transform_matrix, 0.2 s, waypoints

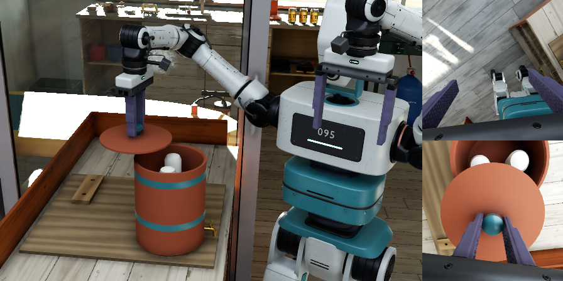R 387 -460 340, 0 -1 -100, 98 21 0, 35. L 416 145 501, 0 0 -100, 0 -100 0, 128. Base. Camera 1486 490 945, -77 -49 -40, -55 84 3
right matrix: -0.211 0.978 0.002 0.387 0.978 0.211 -0.007 -0.460 -0.007 0.000 -1.000 0.340; gripper: 0.035
left matrix: 1.000 0.001 -0.001 0.416 0.001 -1.000 0.000 0.145 -0.001 0.000 -1.000 0.501; gripper: 0.128
base: 0.000 0.000 0.000

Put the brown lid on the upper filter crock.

right matrix: -0.211 0.977 0.000 0.375 0.977 0.211 0.001 -0.407 0.001 0.000 -1.000 0.336; gripper: 0.000
left matrix: 1.000 0.001 0.001 0.416 0.001 -1.000 -0.001 0.146 0.001 0.001 -1.000 0.501
